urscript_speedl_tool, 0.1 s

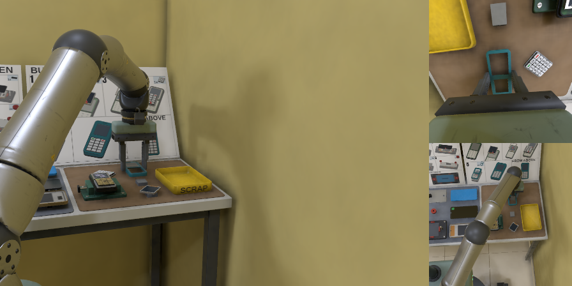R -203 351 1194, 0 100 -1, -92 0 -40, 47. Camera 369, 1 23 97, 100 -5 0

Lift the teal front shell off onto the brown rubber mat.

speedl(in_tool([0.006, 0.000, 0.003, 0.00, 0.00, 0.00]), a=5)
rq_move(112)
